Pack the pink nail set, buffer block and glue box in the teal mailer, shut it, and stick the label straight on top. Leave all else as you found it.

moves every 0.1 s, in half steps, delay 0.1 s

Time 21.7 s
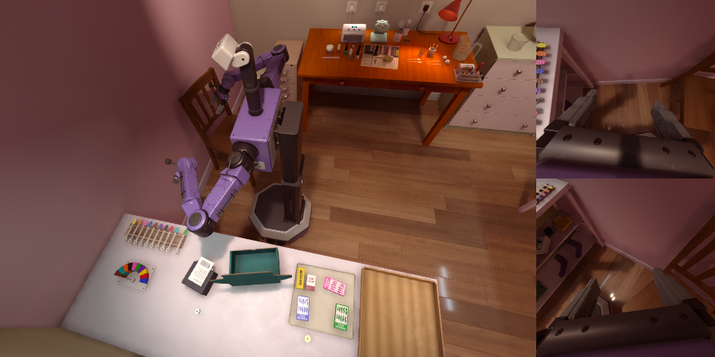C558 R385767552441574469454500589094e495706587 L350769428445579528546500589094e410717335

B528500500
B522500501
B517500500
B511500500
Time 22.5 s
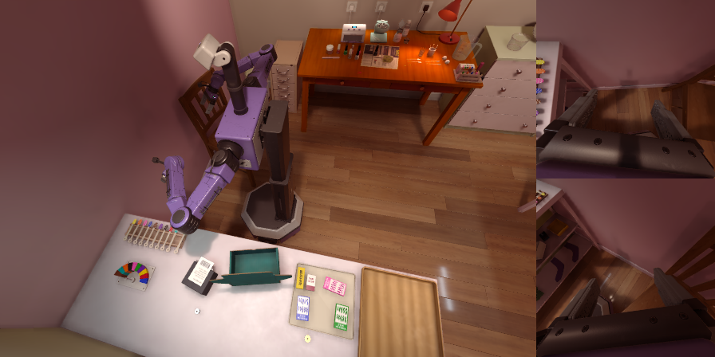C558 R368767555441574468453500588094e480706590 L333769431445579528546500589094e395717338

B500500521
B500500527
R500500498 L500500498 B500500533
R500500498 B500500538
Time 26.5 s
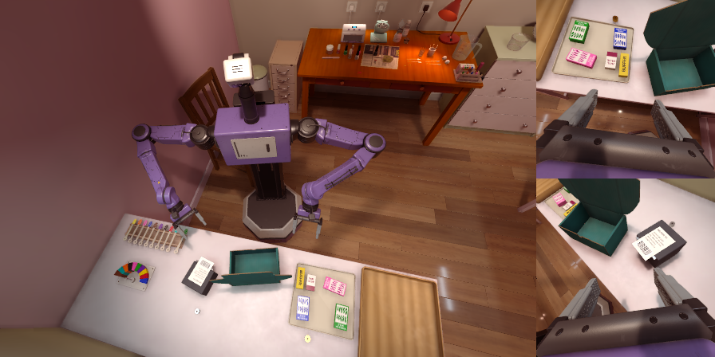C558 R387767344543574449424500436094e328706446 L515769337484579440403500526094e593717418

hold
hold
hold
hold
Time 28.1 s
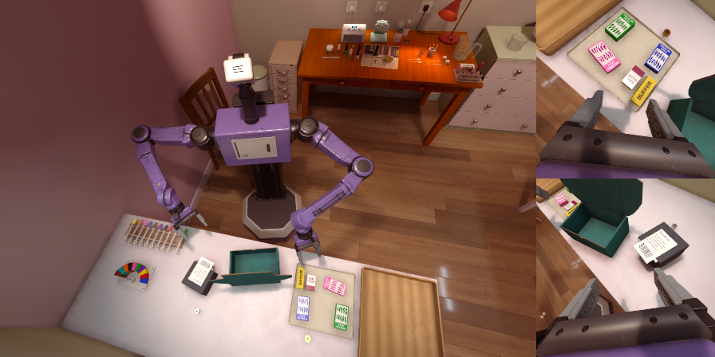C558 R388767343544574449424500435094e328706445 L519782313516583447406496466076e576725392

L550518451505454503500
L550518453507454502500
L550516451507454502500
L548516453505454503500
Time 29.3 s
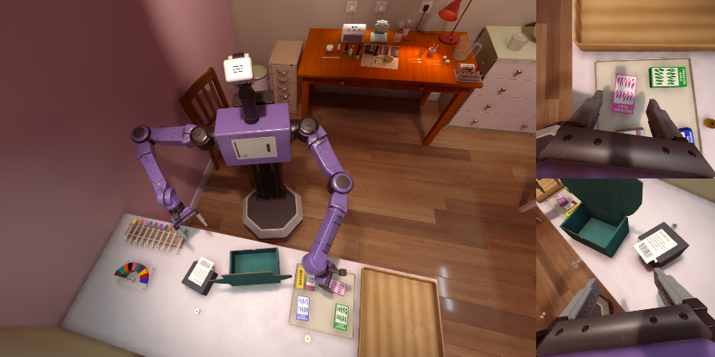C558 R388767343544574449424500435094e328706445 L542791289542589481458500409076e552728376

hold
hold
hold
L506526499500500500497
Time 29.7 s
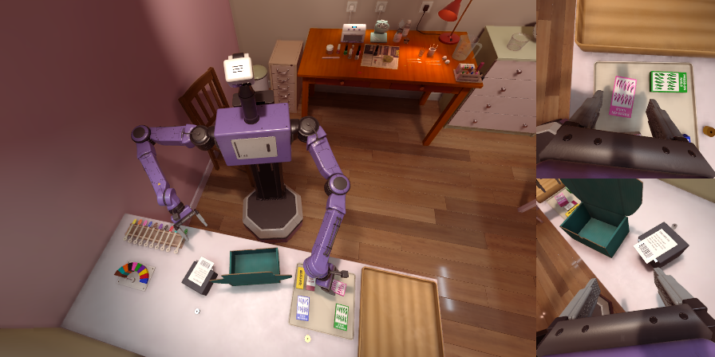C558 R388767343544574449424500435094e328706445 L543791288542589482461500408076e550728375

L512550497500500498496
L516566496500500498497
L516566496
L516558496500500500497
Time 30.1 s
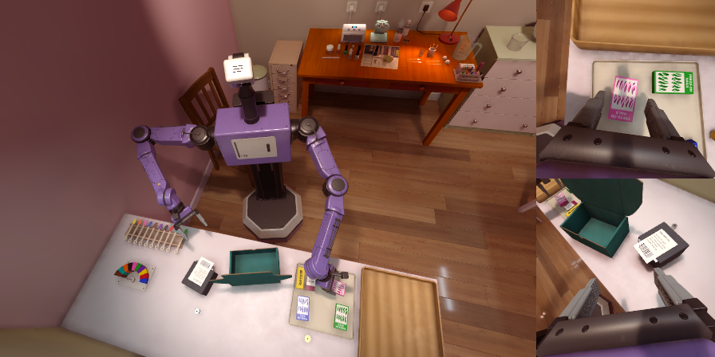C558 R388767343544574449424500435094e328706445 L545798288543589482461500408070e547731375

L512550497
L508534498500500500497
L504522499
L502508500498500500497
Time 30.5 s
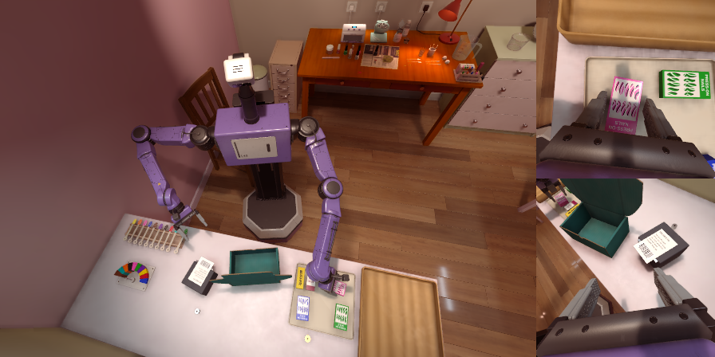C558 R388767343544574449424500435094e328706445 L547807287543589483462500408064e543735375

hold
L502500500500500500497
L500500500500500500500
L500500498500500500497
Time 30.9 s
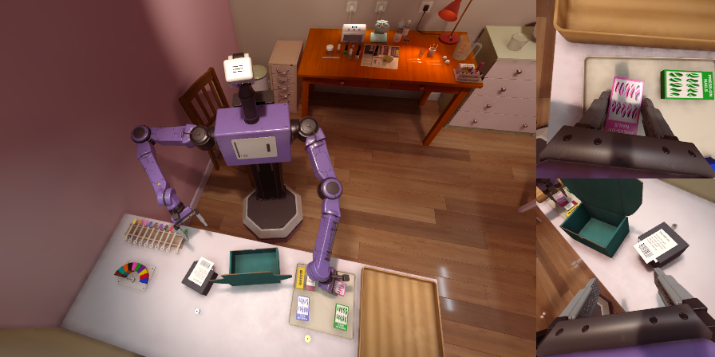C558 R388767343544574449424500435094e328706445 L547808287543589482462500408058e543735375

hold
L500500500500500500497
hold
L500500502500500500497
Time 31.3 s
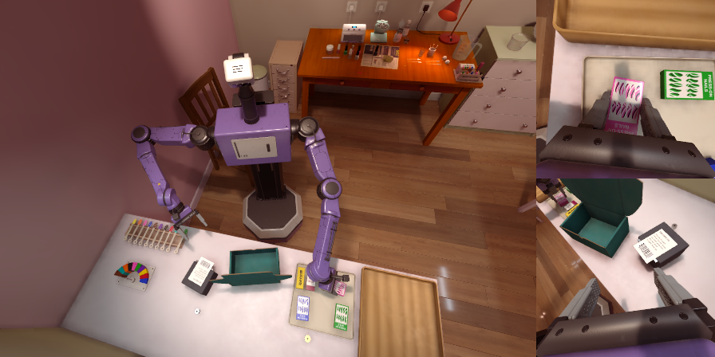C558 R388767343544574449424500435094e328706445 L547808287543589482462500408053e542735375

hold
L498482500
L495452503500502500500
L476428512500508500500
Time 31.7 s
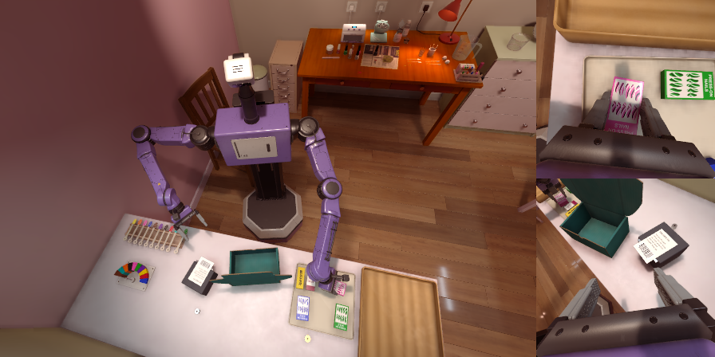C558 R388767343544574449424500435094e328706445 L547808287543589482462500408052e543735375

L446428532500516500500e566476519
L416442552500526500500e563484519
L395454565500530500500e552490520
L384462572502534500500
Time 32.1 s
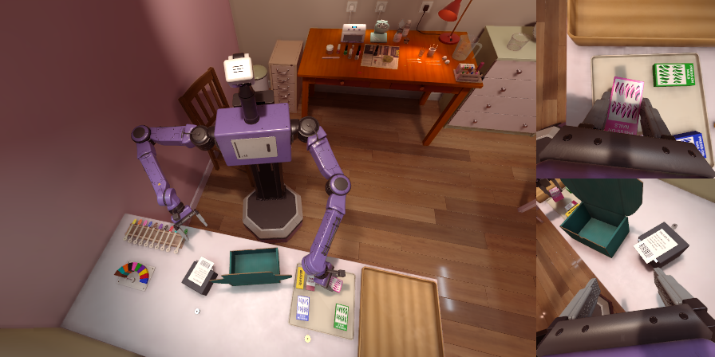C558 R388767343544574449424500435094e328706445 L540796291541588478454499411052e552731377

L380466573502534500500
L378466572502536500500
L375466568502536500500
L369470561502538501500
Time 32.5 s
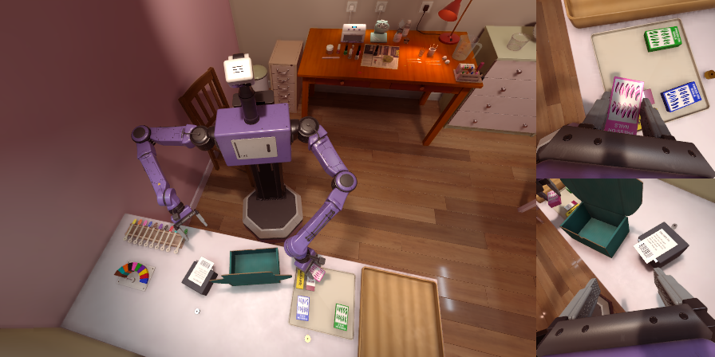C558 R388767343544574449424500435094e328707445 L520790303537588470438500422052e558729379

L364474550502540501500
L358480535500542502500
L356484519500544500500e431504472
L354490503500544500500
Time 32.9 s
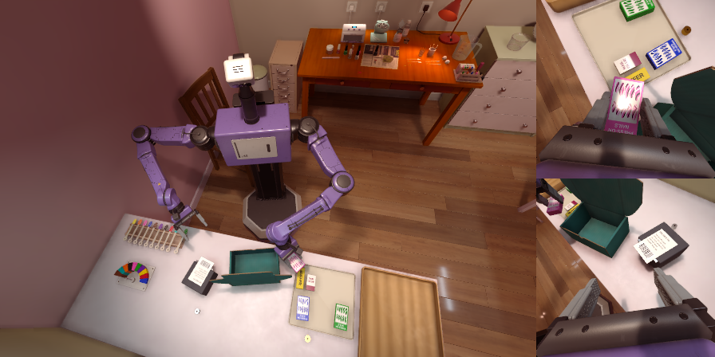C558 R388767343544574449424500435094e328707445 L498785312529588463421500438052e553726376

L353496489500544500500
L353500479500544500500
L353500471500544500500
L354502468500546502500
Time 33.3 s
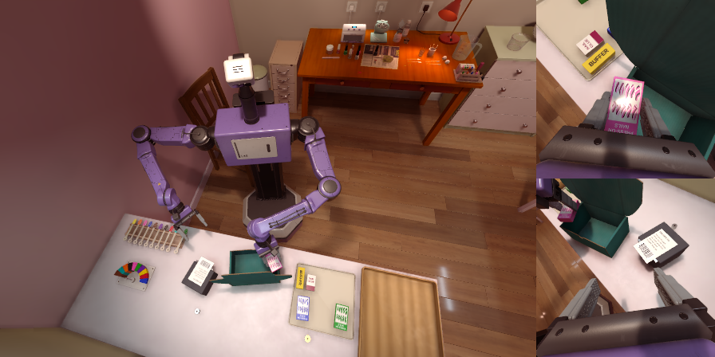C558 R388767343544574449424500435094e328706445 L473784311519588457408501460052e538728371

L356502468500546502500
L367502471500542502500
L387500477498534500500
L419500483498524500500
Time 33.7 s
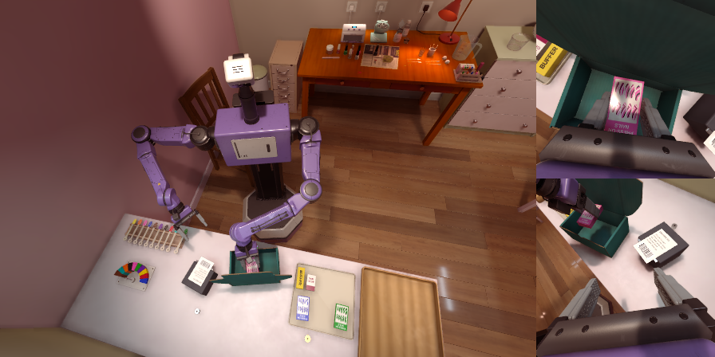C558 R388767343544574449424500435094e328706445 L449785306508589455401501485052e519728370

L456500490499514502500
hold
hold
hold
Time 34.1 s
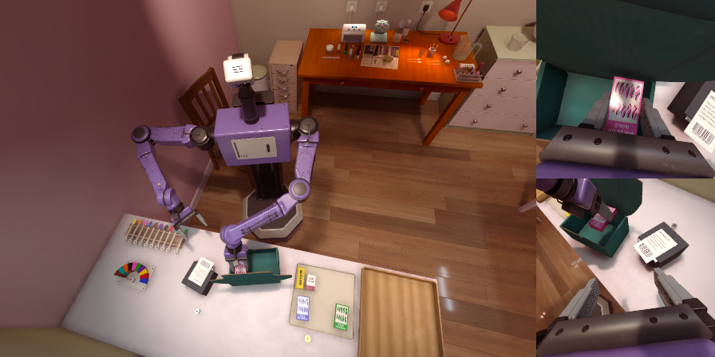C558 R388767343544574449424500435094e328706445 L438785304502589454400501496052e510728371

hold
L500536500
L500572498
L500600498
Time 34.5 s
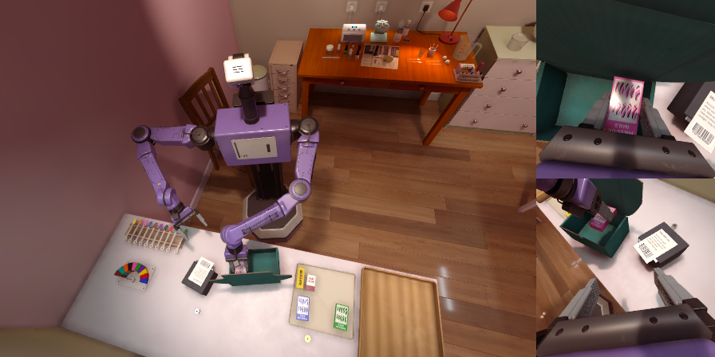C558 R388767343544574449424500435094e328706445 L439786304502589454400500496052e510729372

L500602498
L500588500
L502570501
L500544500
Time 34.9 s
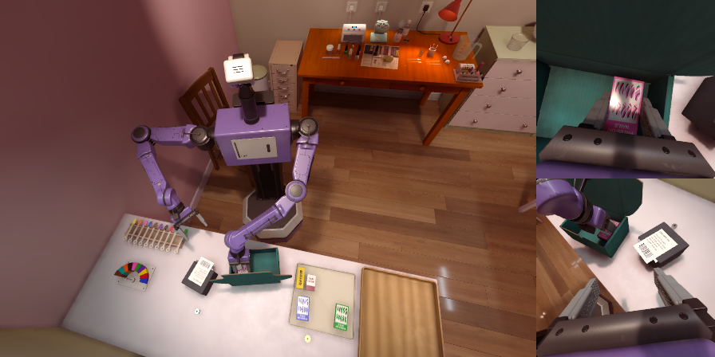C558 R388767343544574449424500435094e328706445 L439802303502589454400500496052e505736375

L500524500500500500509
hold
hold
hold
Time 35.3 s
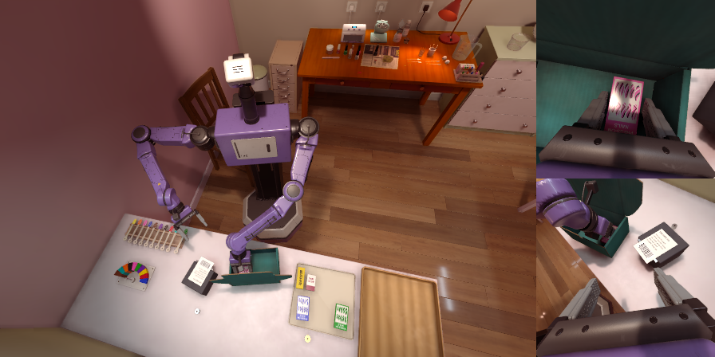C558 R388767343544574449424500435094e328706445 L439808303502589454400500496061e503739377

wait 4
L502498501
hold
hold
L502500500
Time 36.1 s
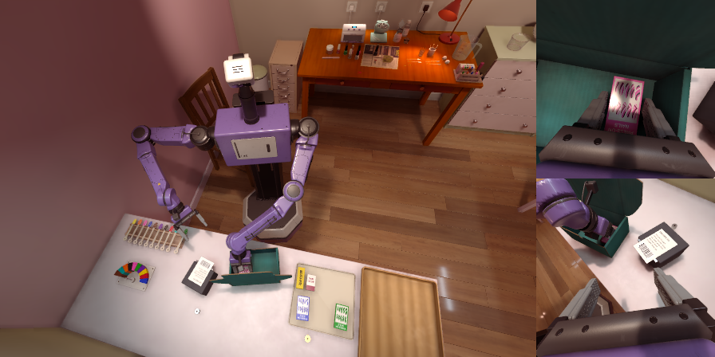C558 R388767343544574449424500435094e328706445 L439808304502589454400500496061e504739377

hold
hold
L500466500e513494495
L500430500
L504396501
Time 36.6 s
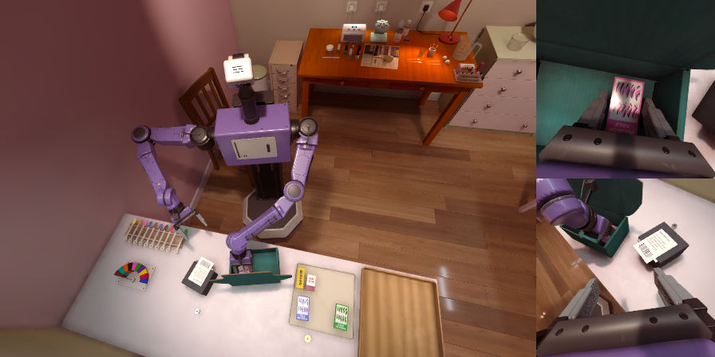C558 R388767343544574449424500435094e328706445 L439806304502589454400500496061e504738377

L515386501500502500500
L545398505500504500500
L578422507500508500497
L608456510500510500496
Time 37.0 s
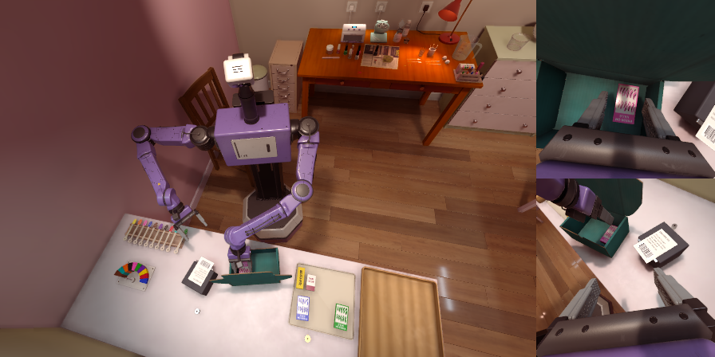C558 R388767343544574449424500435094e328706445 L441789304501589454400500497061e512731372

L622482511502512500497
L630498511502512500500
L631504513502512500500
L631506513502512500500e625506537
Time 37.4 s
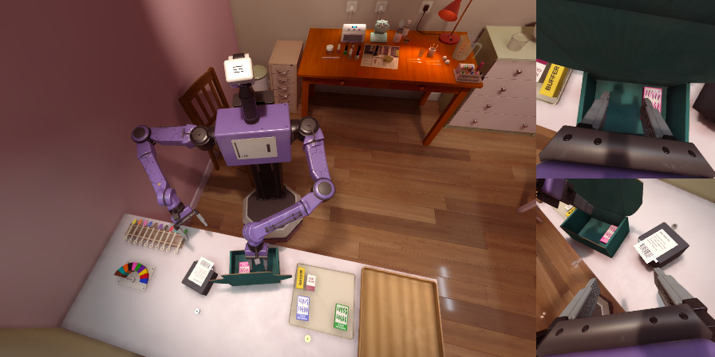C558 R388767343544574449424500435094e328706445 L463784305498589454400500504055e534729371

L631506513500510500500e618506545
L632508508500510500500e610504551
L630512503502512500500e600500553
L624516486501512498500
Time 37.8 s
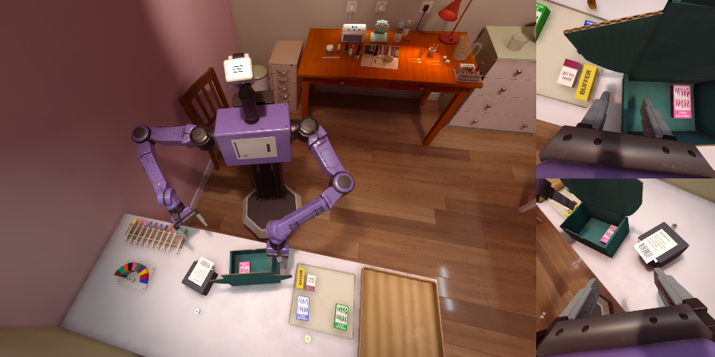C558 R388767343544574449424500435094e328706445 L485785307495589454401500510055e555730378

L617526473502512500500
L595530458
L573530453500506500500
L543522465
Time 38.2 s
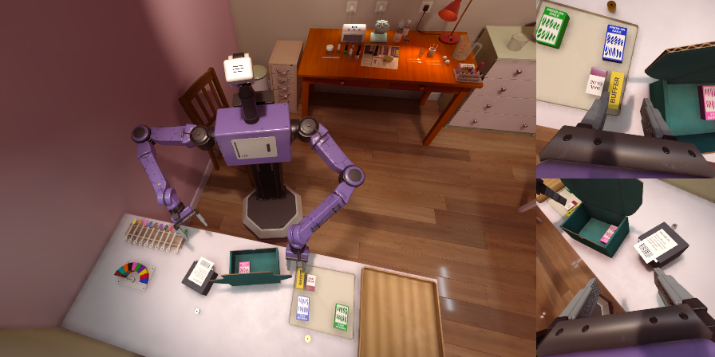C558 R388767343544574449424500435094e328706445 L502788303492589455401500517055e567730385

L520512481
hold
hold
hold
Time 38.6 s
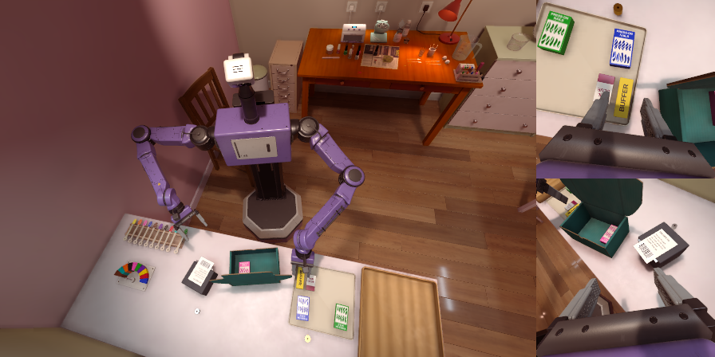C558 R388767343544574449424500435094e328706445 L507791299492589455402500518055e567731386

L499526494500500500486
L497552488
L497570486
L499566486
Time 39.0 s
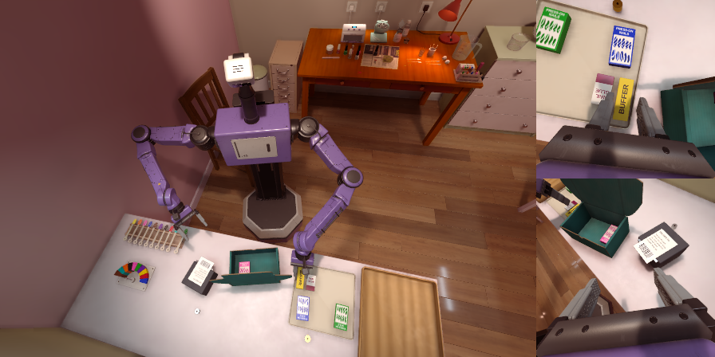C558 R388767343544574449424500435094e328706445 L507796298492589455402500518041e566732385

L500544492
hold
hold
L500500500
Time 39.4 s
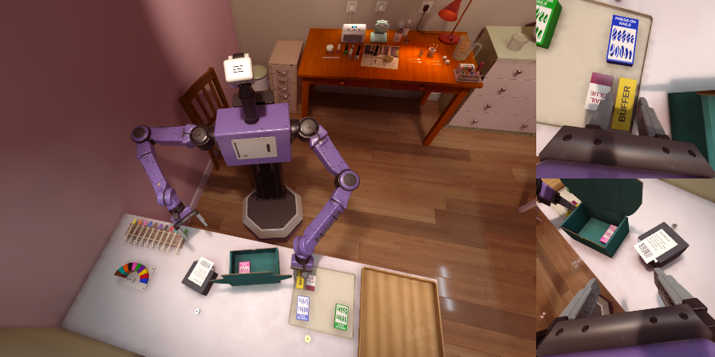C558 R388767343544574449424500435094e328706445 L507803296492589455402500518041e563736385

hold
hold
L500508498500502500500
L498516499
L497522497
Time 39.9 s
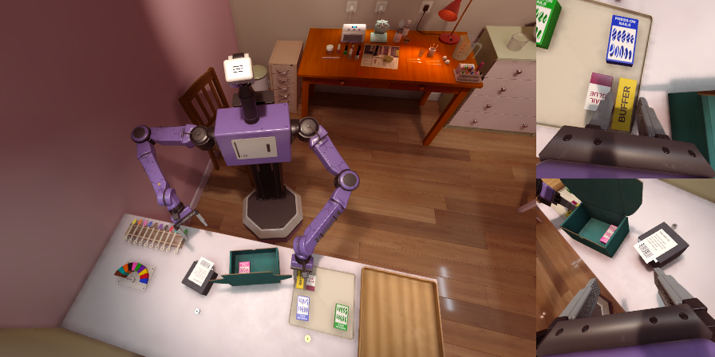C558 R388767343544574449424500435094e328706445 L506804296492589455402500518041e562736385

L499520496
L499514496
L500508498
hold
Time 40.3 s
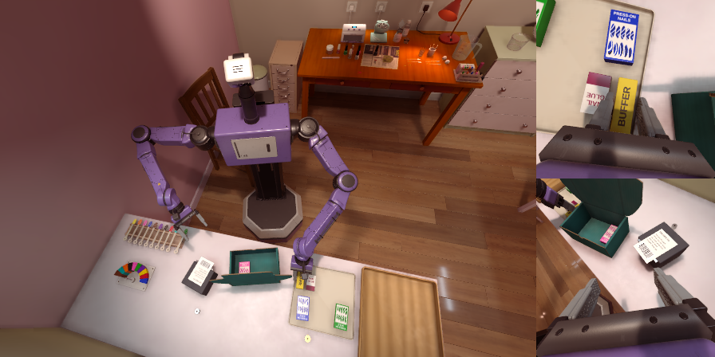C558 R388767343544574449424500435094e328706445 L506807295491589455402500519041e561737384

hold
hold
L500500500500500500497
L500500500500500500496
L500500500500500500497
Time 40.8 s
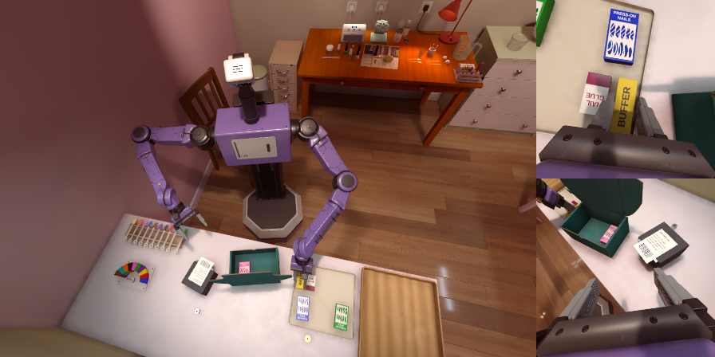C558 R388767343544574449424500435094e328706445 L506807295491589455402500519038e561737384

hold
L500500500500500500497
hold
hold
